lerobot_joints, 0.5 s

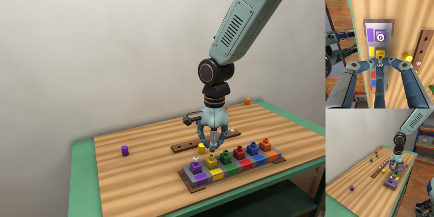R joints -14 17 127 -3 32 45, 369 89 976, 1 0 -100, 88 -48 1, 10, tips 0 -13 145, 12 7 145, -11 6 146. Torso joints 316. Base. Camera -115 401 1376, 87 -27 -42, -33 -94 -6
{"j1.pos": -13.6, "j2.pos": 16.9, "j3.pos": 126.8, "j4.pos": -2.6, "j5.pos": 31.5, "j6.pos": 44.7, "grip.pos": 7, "thumb_x.pos": 0.0, "thumb_y.pos": -12.8, "thumb_z.pos": 145.4, "index_x.pos": 12.2, "index_y.pos": 7.0, "index_z.pos": 145.4, "middle_x.pos": -11.1, "middle_y.pos": 6.4, "middle_z.pos": 145.5, "t1.pos": 316.4, "forward.pos": 0.0, "left.pos": 0.0, "turn_left.pos": 0.0}

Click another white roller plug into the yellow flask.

{"j1.pos": -13.4, "j2.pos": 18.3, "j3.pos": 126.8, "j4.pos": -2.7, "j5.pos": 30.2, "j6.pos": 44.6, "grip.pos": 0, "thumb_x.pos": 0.0, "thumb_y.pos": 1.5, "thumb_z.pos": 137.7, "index_x.pos": -5.6, "index_y.pos": -2.8, "index_z.pos": 134.6, "middle_x.pos": 7.4, "middle_y.pos": -4.4, "middle_z.pos": 133.8, "t1.pos": 316.4, "forward.pos": 0.0, "left.pos": 0.2, "turn_left.pos": 0.0}
